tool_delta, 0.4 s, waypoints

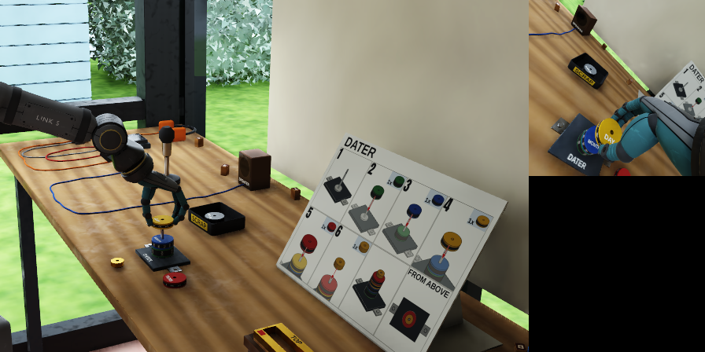R -181 572 1369, 0 100 0, 93 0 38, 36, tips 13 13 104, 20 62 105, 5 62 105. Base. Camera 1459, 1 33 94, 100 -4 0

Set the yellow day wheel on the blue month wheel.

R500500528500500500485t501513498i499493499m500494498 B500500500
